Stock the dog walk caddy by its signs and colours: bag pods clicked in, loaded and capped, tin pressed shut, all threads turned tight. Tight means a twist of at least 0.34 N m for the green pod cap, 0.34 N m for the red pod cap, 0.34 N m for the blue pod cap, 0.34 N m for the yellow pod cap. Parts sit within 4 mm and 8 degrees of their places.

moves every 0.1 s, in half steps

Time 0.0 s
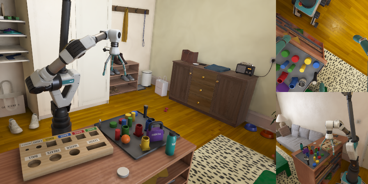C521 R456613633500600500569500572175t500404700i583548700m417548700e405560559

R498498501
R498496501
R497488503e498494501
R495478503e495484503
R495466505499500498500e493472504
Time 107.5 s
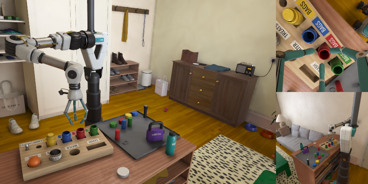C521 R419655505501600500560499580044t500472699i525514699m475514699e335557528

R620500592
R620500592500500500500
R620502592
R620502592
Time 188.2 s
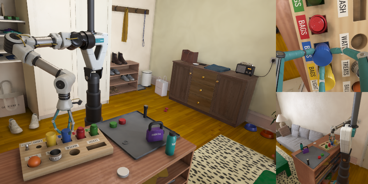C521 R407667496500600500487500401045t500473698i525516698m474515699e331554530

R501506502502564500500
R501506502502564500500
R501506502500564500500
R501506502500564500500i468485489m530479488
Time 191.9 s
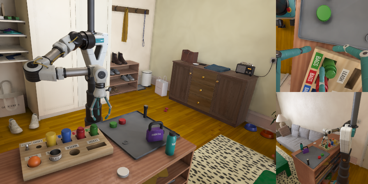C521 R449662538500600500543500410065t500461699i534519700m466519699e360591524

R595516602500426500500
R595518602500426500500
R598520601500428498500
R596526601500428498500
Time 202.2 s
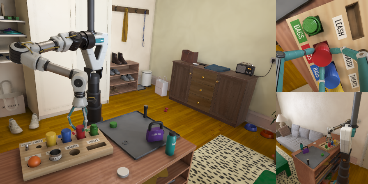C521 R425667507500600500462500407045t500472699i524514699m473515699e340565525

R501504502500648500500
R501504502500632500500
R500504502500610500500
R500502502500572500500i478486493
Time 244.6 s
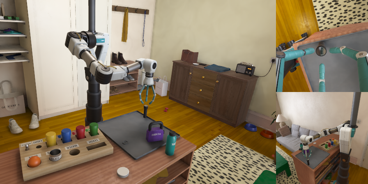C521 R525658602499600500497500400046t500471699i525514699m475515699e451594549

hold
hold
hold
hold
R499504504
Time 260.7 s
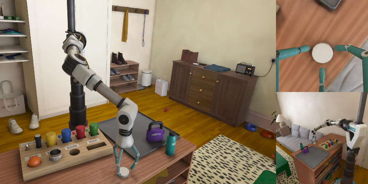C521 R493685449500600500569500427074t500456699i538522700m463521699e423568494

R497524505
R497518505t500502500i498498500m502499500
R499512504t500505500i496497500m504498500
R497506503i496498500m504498500
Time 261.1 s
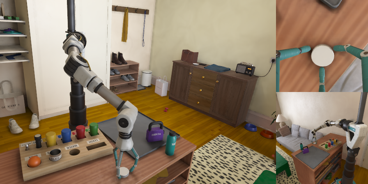C521 R493689449500600500569500427067t500460699i535520700m465520699e425570495

Rt500504500i495498500m504498500
Rt500504500i495498500m504498500
Rt500504500i495497500m504498500
Rt500504500i495497500m504498500
Rt500500501i500500499m500501500
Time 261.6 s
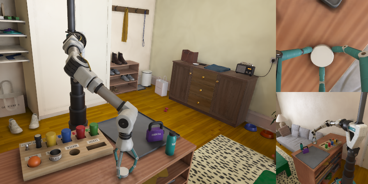C521 R493689449500600500569500427058t500465699i531518700m468518700e425570495

Rt500509498i487493497m513493497
R497490503t500520495i473485492m526485492
R497480503t500528492i464479487m536479487
R487464503i464479487m536479487
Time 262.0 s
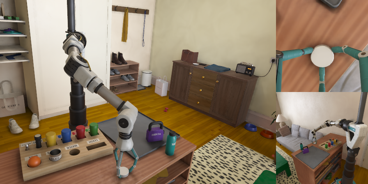C521 R493688449500600500569500427055t500468698i529517699m469517699e425570495

R470450505t500525493
R443440507
R413438510i464480487
R388440513
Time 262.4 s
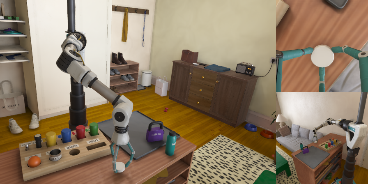C521 R486680449500600499569499427054t500468698i529517699m470517699e415561492

R371446515
R362452517e398420490
R359460516e404424498
R358464518m537480487e406428505
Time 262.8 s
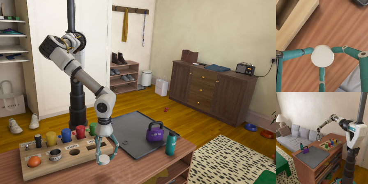C521 R465673451500600499569499427054t500468698i529517699m469517699e397546489

R357466516
R357466516
R357466516
R357468516
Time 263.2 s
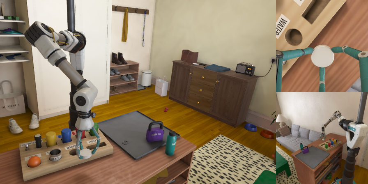C521 R442668454500600499569499427054t500468698i529517699m470518699e382533492

R357470516
R361474517e427454530
R363482515
R379496515
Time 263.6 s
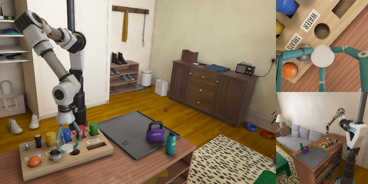C521 R420664456500600499569499427054t500468698i529517699m470518699e370523498

R403512512
R434524509
R464528506501500502500
R485524503
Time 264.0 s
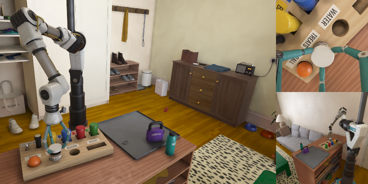C521 R406667457500600500569500427054t500468698i529517699m470518699e366521500

hold
hold
R501500504i463481487m537481487
hold
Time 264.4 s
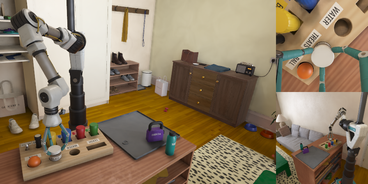C521 R406669457500600500569501427054t500468698i529518699m470518699e367522499

hold
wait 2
R503498505
hold
hold
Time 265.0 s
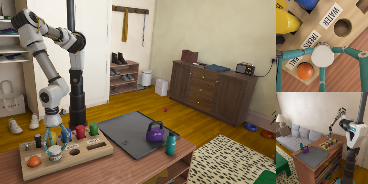C521 R406669457499600500569501427054t500468698i529518699m470518699e367522499

hold
R501498502
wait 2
R499500504499500498500
R499504504
R499508504
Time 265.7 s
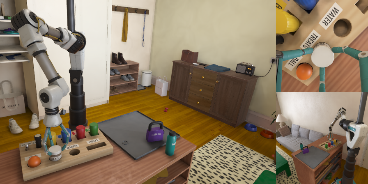C521 R406669457500600500569500427054t500468698i529518699m470518699e367522499

R501512502498500500500m538481487
R501514502
R501512502
R500512502
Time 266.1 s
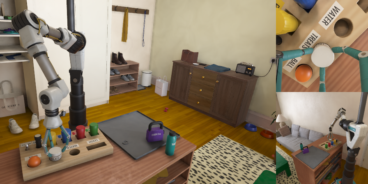C521 R406671457500600500569499427054t500469698i529518699m470519699e368523498

R500512502
R501512504
R501514504
R501516504
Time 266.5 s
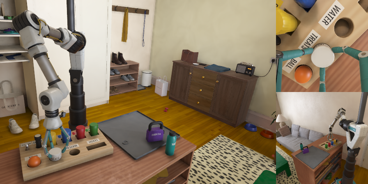C521 R406673457501600499569499427054t500469698i529518699m470519699e369524498

Rt500523494i463482487m537482487
R501498502500500500500
hold
R501500502
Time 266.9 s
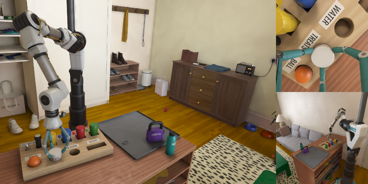C521 R406673457501600499569499427054t500469698i529518699m470519699e369524498

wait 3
R501500502t500516496i473487492m527487492
R501498502t500505499i492496499m508496499
Rt500499500i501500500m499500500
R501494502t500499500i501501500m499501500
R501486504t500499500i501501500m499501500
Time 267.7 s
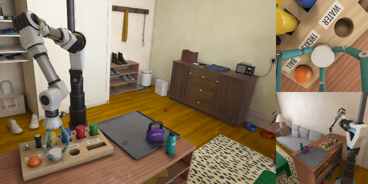C521 R406673457501600499569499427058t500466698i531519699m468519699e369524498

R503470505t500499500i501501500m499501500
R515448508t500495500i504502500m497502500
R534430512t500496501i502501500m498501500
R567424520m499500500
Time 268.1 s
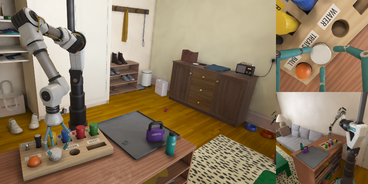C521 R408666458501600499569499427066t500462698i534520699m466521699e367520500

R600428530t500499501m500499500
R625440536499500498500i500499500
R640454541
R644466542e547528476
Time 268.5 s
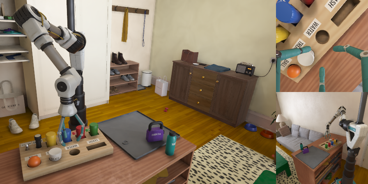C521 R426656462501600498569498427066t500461699i534520699m465520699e370517500

R648472543499500498500
R648476543499500496500
R649476541
R647478541
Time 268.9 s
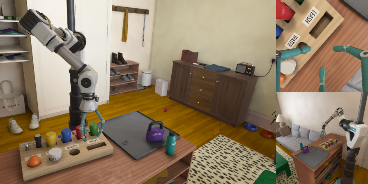C521 R450652469503600498569497427066t500461699i534520699m465520699e379523496

R647478541
R646478543499500496500
R646478543
R646478543
